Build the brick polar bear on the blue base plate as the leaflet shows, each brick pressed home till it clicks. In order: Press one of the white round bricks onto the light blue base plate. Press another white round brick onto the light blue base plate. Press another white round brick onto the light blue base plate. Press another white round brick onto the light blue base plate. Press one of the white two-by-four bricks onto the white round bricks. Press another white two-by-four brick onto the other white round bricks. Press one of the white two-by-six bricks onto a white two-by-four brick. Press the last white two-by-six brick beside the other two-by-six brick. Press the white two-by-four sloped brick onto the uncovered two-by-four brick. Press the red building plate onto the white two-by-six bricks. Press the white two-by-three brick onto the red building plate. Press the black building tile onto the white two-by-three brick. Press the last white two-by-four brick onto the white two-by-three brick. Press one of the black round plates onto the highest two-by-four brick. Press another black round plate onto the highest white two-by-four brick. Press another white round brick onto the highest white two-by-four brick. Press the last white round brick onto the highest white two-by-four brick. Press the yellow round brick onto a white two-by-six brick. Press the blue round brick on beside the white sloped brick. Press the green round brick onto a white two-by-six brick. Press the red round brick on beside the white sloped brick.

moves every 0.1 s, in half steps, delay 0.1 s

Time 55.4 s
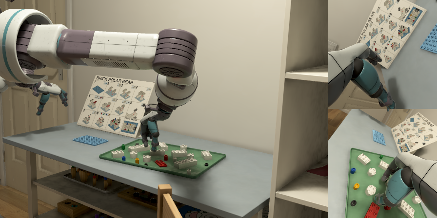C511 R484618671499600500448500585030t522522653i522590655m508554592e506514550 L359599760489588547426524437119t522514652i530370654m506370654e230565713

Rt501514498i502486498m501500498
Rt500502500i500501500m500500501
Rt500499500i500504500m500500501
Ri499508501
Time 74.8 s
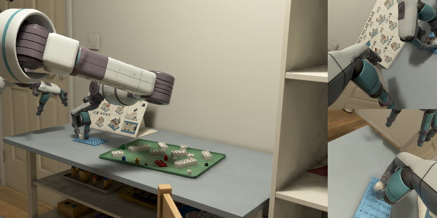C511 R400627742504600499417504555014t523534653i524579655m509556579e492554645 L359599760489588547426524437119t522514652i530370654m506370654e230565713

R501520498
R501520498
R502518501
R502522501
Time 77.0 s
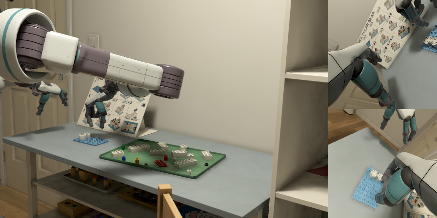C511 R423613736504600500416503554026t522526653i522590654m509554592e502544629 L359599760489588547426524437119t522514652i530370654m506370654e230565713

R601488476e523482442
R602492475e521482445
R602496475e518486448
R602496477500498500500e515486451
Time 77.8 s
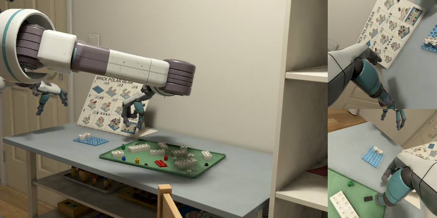C511 R468610725502600500414502552026t522526653i522590654m509554592e509538607 L359599760489588546426524437119t522514652i530370654m506370654e230565713

R603502476e505492473
R602504475e504494477
R602504475e504492481
R602508475498498499500
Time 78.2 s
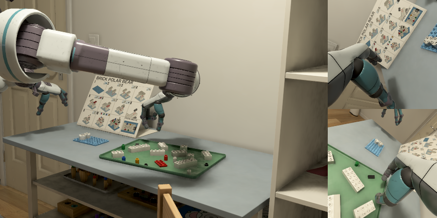C511 R491611720501600500414501551026t522526653i522590654m509554592e510536601 L359599760489588546426524437119t522514652i530370654m506370654e230565713

R601508476
R597512479500498500500
R589514481500498500500
R577518481498498499500e498502511
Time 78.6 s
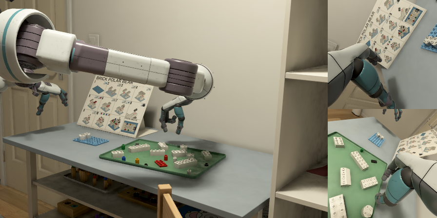C511 R512613715500600500413500549026t522526653i522590654m509554592e510538600 L359599760489588547426524437119t522514652i530370654m506370654e230565713

R560522485498498499500e499500513
R546524490
R525528494
R510522499
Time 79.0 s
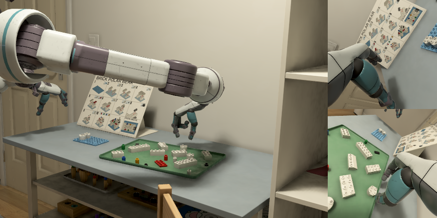C511 R522618712500600500412500548026t522526653i522590654m509554592e510539603 L359599760489588547426524437119t522514652i530370654m506370654e230565713

R503516499
hold
R498500499500498500500
hold
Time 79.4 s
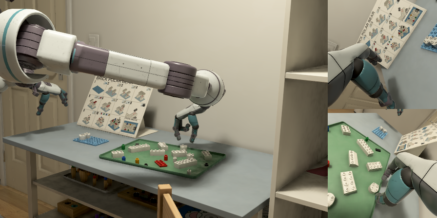C511 R522620712500600500412500548026t522526653i522590654m509554592e509540603 L359599760489588547426524437119t522514652i530370654m506370654e230565713

hold
R497502493
R491508488500502500500
R493516489
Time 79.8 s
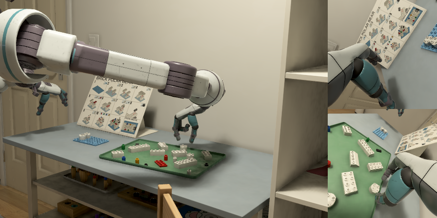C511 R521621711500600499412501548026t522526653i522590654m509554592e510540602 L359599760489588546426524437119t522514652i530370654m506370654e230565713

R497524493
R499526497
R500524500
R500518500
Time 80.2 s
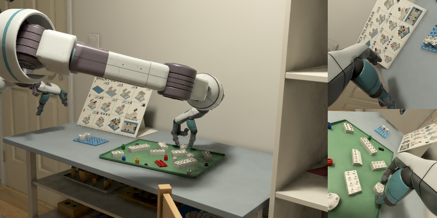C511 R521626710500600499412500548026t522526653i522590654m509554592e509542602 L359599760489588546426524437119t522514652i530370654m506370654e230565713

R500514500
hold
hold
hold
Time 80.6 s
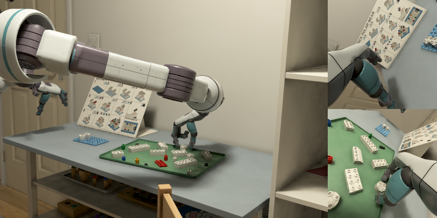C511 R521628710500600499412500548026t522526653i522590654m509554592e509543602 L359599760489588547426524437119t522514652i530370654m506370654e230565713

Rt500503500i500497500
Rt500505500i500496500
Ri500496500
Rt499504500i500496500
Rt499504500i500496500
Rt500504500i501496500
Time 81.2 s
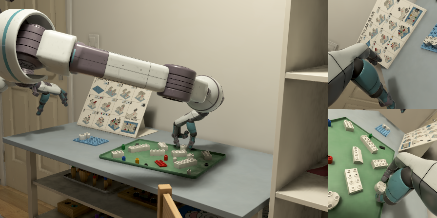C511 R521628710500600499412500548018t521531653i522585655m509554592e509543602 L359599760489588547426524437119t522514652i530370654m506370654e230565713

Rt500504500i500496500
Rt500501500i500496500
Rt501509498i501491498m500500499
Rt502519494i503481494m500500496
Rt503529490i505473490
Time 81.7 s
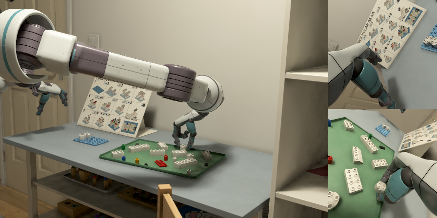C511 R521628710500600500412500548013t521534653i523581655m509554592e509543602 L359599760489588547426524437119t522514652i530370654m506370654e230565713

Rm500500496
Rt503528491i504473491m500500496
Rm500500496
Rm500500496
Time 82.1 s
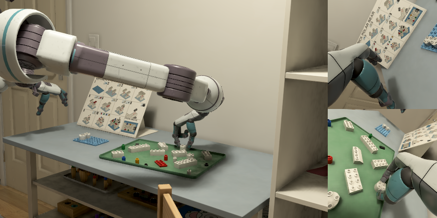C511 R521628710500600499412500548012t521536653i523581654m509554586e509543602 L359599760489588547426524437119t522514652i530370654m506370654e230565713

R500498500
R495486501m500500496
R486466503
R467456508500502500500e505478487
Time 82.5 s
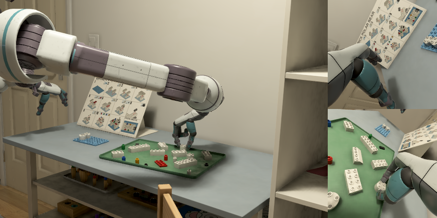C511 R520626710500600500412500548012t521535653i523581654m509554582e509541601 L359599760489588546426524437119t522514652i530370654m506370654e230565713

R437458516m500501498e505478487
R410468525500502500500e504486493
R396480529e502496501
R394484529e500498504
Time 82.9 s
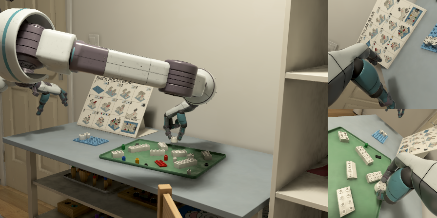C511 R505618714501600499413501550012t521535653i523581654m509555579e510538599 L359599760489588546426524437119t522514652i530370654m506370654e230565713

R394490529e497502512
R391494530500502500500e497506521
R391498530e496510523
R391498530e494512529
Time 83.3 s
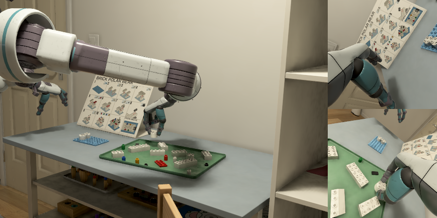C511 R481616721502600499414502550012t521535653i523581654m509555579e510539604 L359599760489588546426524437119t522514652i530370654m506370654e230565713

R393498531e493510535
R391502530501502503500e491512539
R392504528e489514542
R392506528e486516547
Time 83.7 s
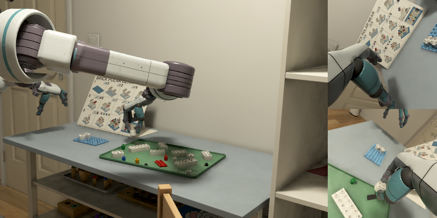C511 R457616727501600499414501551012t521535653i523581654m509555579e507542613 L359599760489588547426524437119t522514652i530370654m506370654e230565713

R391508530502500501500e484520551
R396510529e482518552
R407514526502502501500
R424518522
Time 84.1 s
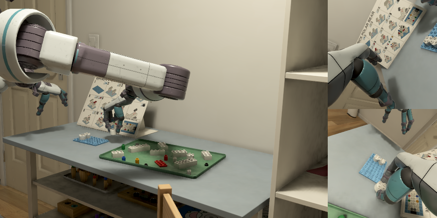C511 R434618734501600499414501552012t521535653i523581654m509555579e503546625 L359599760489588546426524437119t522514652i530370654m506370654e230565713

R439526517
R459528510
R478528505502502501500
R495522501
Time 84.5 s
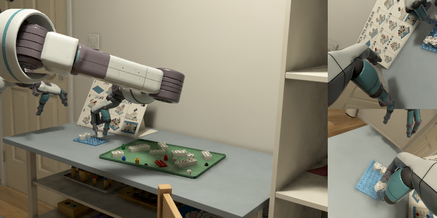C511 R422624737501600499415501552012t521535653i523581654m509555579e500550630 L359599760489588546426524437119t522514652i530370654m506370654e230565713

R500512500500500500500
R500502500
hold
hold
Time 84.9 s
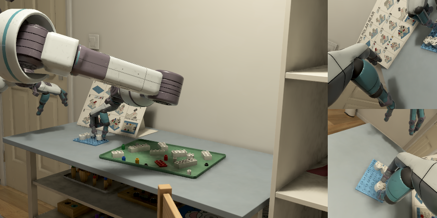C511 R422626737500600499415501553012t521535653i523581654m509555579e500551630 L359599760489588547426524437119t522514652i530370654m506370654e230565713

R503500499502504501500
R503502499501506503500
hold
R500504500
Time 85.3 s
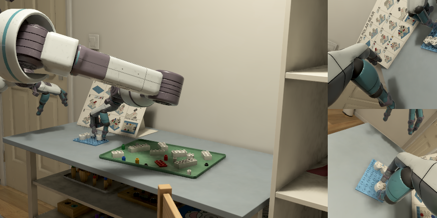C511 R422626737499600500416500555012t521535653i523581654m509555579e500551629 L359599760489588547426524437119t522514652i530370654m506370654e230565713

R500506500
Rt505528491m500501499
hold
hold
R500508500
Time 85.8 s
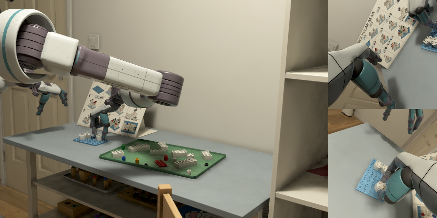C511 R422627737499600500416500555013t521535653i523581654m509556578e500551629 L359599760489588547426524437119t522514652i530370654m506370654e230565713

R500516500
R501522498
R501522498
R500520500
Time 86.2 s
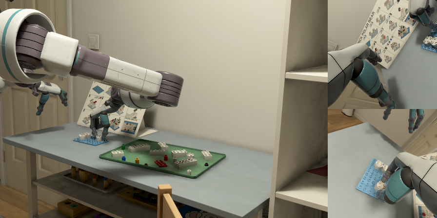C511 R422628737499600500417499555013t521535653i523581654m509556578e500552629 L359599760489588547426524437119t522514652i530370654m506370654e230565713

R500522500
Rt503528491
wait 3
R502502501t501514496i502486496
R500500500t501500500i500499500
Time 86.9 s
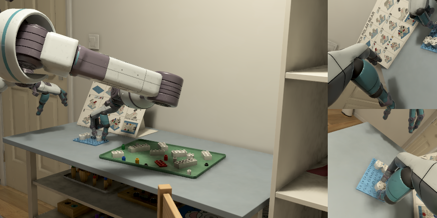C511 R422628737499600500417499555013t521535653i523581654m509556578e500552629 L359599760489588547426524437119t522514652i530370654m506370654e230565713

Rt500499500i500501500
hold
Rt500500499i500501500
R501496498500498500500
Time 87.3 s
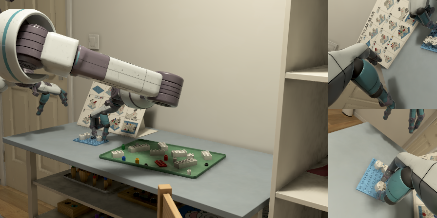C511 R422628737499600500416500555016t521533653i523583655m509556578e500552629 L359599760489588547426524437119t522514652i530370654m506370654e230565713

R508474495500488500500t500495500i499504500m500500501
R520450491500476500500t501492501i499508500m500499506
R548440475500462500500m500499507
R578446456498450499500t500497501i499504500m500500507e519468476
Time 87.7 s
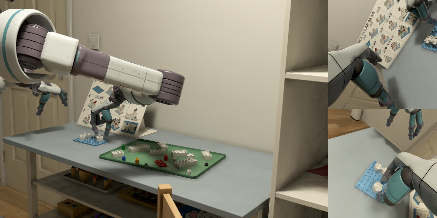C511 R427619734500600500408500540026t521526653i522590655m509555583e501549628 L359599760489588547426524437119t522514652i530370654m506370654e230565713

R600456446498448499500m500500507e520468467
R612470439497450501500m500500507e518474462
R615480436497454501500m500499506e516478461
R616488435497458498500m500500502e515480463
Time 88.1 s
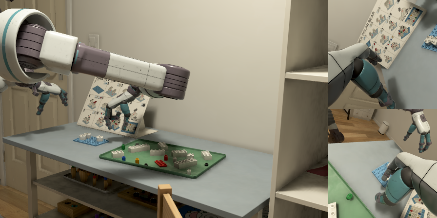C511 R450612721499600501400499503027t521526654i522591655m509555592e506543619 L359599760489588546426524437119t522514652i530370654m506370654e230565713

R616492435497462498500m500500501e514480462
R616496435497466498500e513482463
R618498436497466498500e511482467
R618500436497466498500e509484470
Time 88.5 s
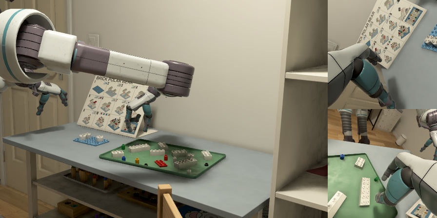C511 R475611707499600500403499476026t521526654i522591655m509555592e509539610 L359599760489588546426524437119t522514652i530370654m506370654e230565713

R618502436498464499500e507484474
R618506436497462498500e504488477
R619508434498460496500e505488484
R615510436498456496500e504488486
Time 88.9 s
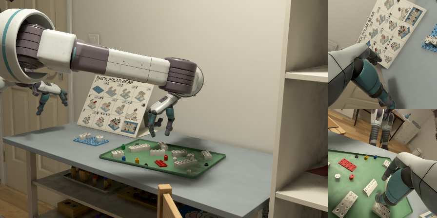C511 R501612693499600500413499450026t521526654i522591655m509555592e510536604 L359599760489588546426524437119t522514652i530370654m506370654e230565713

R606514440498452496500
R592520448498452496500
R570524461498456496500
R549528473498462496500
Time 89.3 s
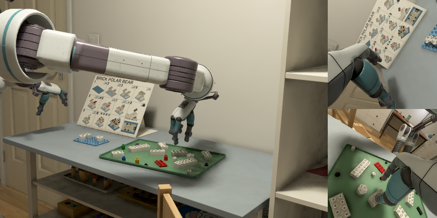C511 R521615682499600500435500424026t521526654i522591655m509555592e510536602 L359599760489588547426524437119t522514652i530370654m506370654e230565713

R525528485498472496500
R510524495499484497500
R503514499499492497500
hold
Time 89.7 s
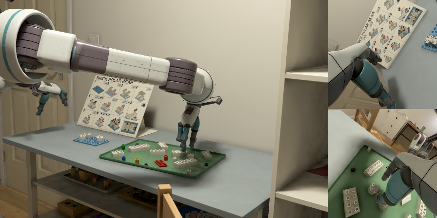C511 R524620680500600500447499415026t521526654i522591655m509555592e510537603 L359599760489588547426524437119t522514652i530370654m506370654e230565713

hold
R508504495
R517508491
R514516492
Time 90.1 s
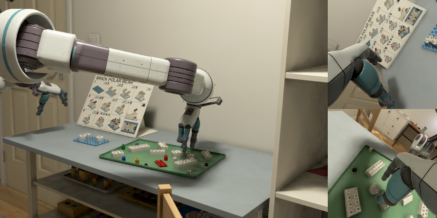C511 R526621679500600499447500415026t521526654i522591655m509555592e510537603 L359599760489588547426524437119t522514652i530370654m506370654e230565713

R507522497
R503524499
R500522500e499502509
R498518499
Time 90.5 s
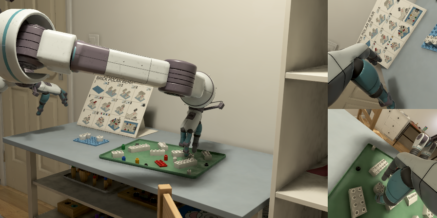C511 R527626678500600499447499415026t521526654i522591655m509555592e510538604 L359599760489588547426524437119t522514652i530370654m506370654e230565713

R500512500
R500508500
hold
hold
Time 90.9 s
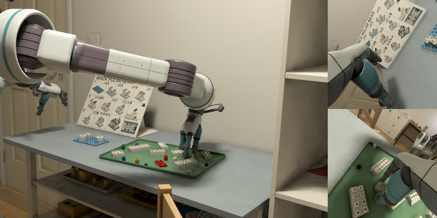C511 R527628678500600499447500415026t521526654i522591655m509555592e509539605 L359599760489588547426524437119t522514652i530370654m506370654e230565713

hold
Rt500505500i500496500
Rt501506500i501494500
Rt501506500
Rt500505500i501494500
Rt500505500i501495500
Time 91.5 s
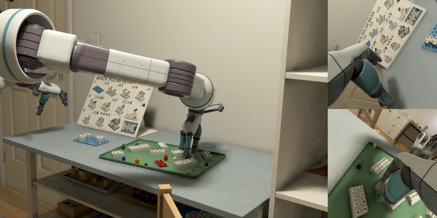C511 R527628678500600499447500415018t522532654i523585655m509555592e509539605 L359599760489588547426524437119t522514652i530370654m506370654e230565713

Rt499505500i500495500
Rt500505499i500495499
Rt501515496i502485496m500500497
Rt502526491i504475491m500499496
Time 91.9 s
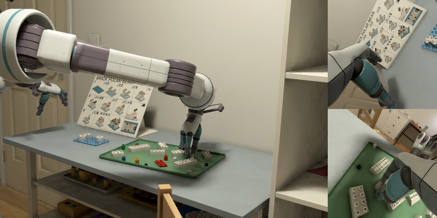C511 R527628678500600499447500415013t521535654i523582655m509555592e510539605 L359599760489588547426524437119t522514652i530370654m506370654e230565713

Rt503528490i505472490
Rt503529490i505471490m500500496
Rm500500496
Rm500500496
